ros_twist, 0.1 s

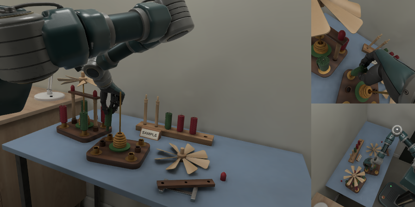R 470 103 951, -3 9 -100, 99 16 -1, 15, tips 15 32 123, 23 62 124, 6 62 124, -10 43 55, -22 42 50. Base. Camera -104 -580 1248, 76 59 -28, 62 -78 6

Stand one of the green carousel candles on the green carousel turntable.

twist: {linear: {x: 0.010, y: -0.010, z: -0.020}, angular: {x: 0.00, y: 0.00, z: 0.00}}
gripper: {position: 0.000}
thumb: {thumb_x: 0.000, thumb_y: 0.000, thumb_z: 0.000}
index: {index_x: 0.000, index_y: 0.000, index_z: 0.000}
middle: {middle_x: 0.000, middle_y: 0.000, middle_z: 0.000}
ring: {ring_x: 0.000, ring_y: 0.000, ring_z: 0.000}
little: {little_x: 0.000, little_y: 0.000, little_z: 0.000}
cmd_vel: {linear: {x: 0.000, y: 0.000}, angular: {z: 0.00}}
